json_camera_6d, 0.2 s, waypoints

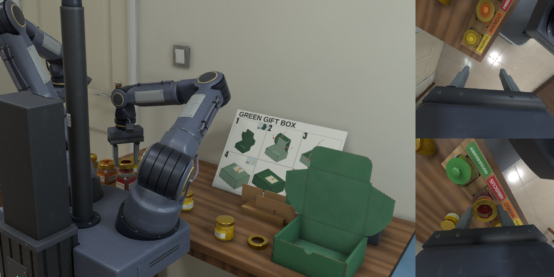R -275 78 1530, -4 95 31, -91 10 -41, 56. L -491 -61 1554, -4 95 31, -15 30 -94, 70. Base. Camera 686, 4 -95 -31
{"right": {"position": [-0.275, 0.078, 1.530], "rotation": [0.415, 0.299, -0.859, -0.909, 0.096, -0.405], "gripper": 0.056}, "left": {"position": [-0.491, -0.061, 1.554], "rotation": [0.987, 0.084, -0.134, -0.153, 0.304, -0.940], "gripper": 0.070}, "base": [0.000, 0.000, 0.000]}

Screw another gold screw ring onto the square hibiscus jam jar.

{"right": {"position": [-0.276, 0.099, 1.537], "rotation": [0.415, 0.300, -0.859, -0.909, 0.096, -0.406], "gripper": 0.045}, "left": {"position": [-0.490, -0.061, 1.553], "rotation": [0.987, 0.085, -0.134, -0.153, 0.304, -0.940], "gripper": 0.070}, "base": [0.000, 0.000, 0.000]}
